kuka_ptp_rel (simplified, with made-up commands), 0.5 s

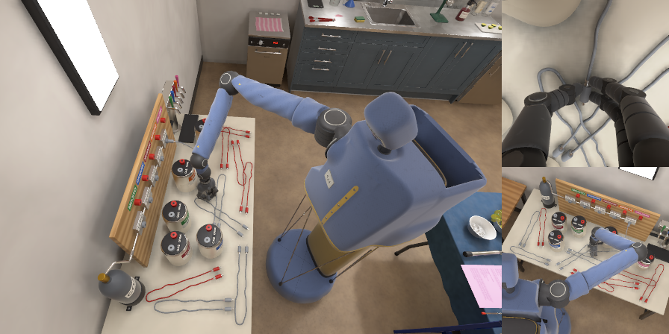R joints 81 59 -120 105 -54 -13 -63, 607 -437 22, 0 1 -100, -96 -27 0, 9, tips 0 -16 176, 15 15 178, -15 17 178. Torso joints 818. Base. Camera 657 349 1460, -21 -53 -82, -95 29 6

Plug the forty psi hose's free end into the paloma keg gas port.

PTP_REL {A1 2.71, A2 1.81, A3 1.31, A4 2.97, A5 -3.74, A6 0.63, A7 1.36}
GRIP(0.0)
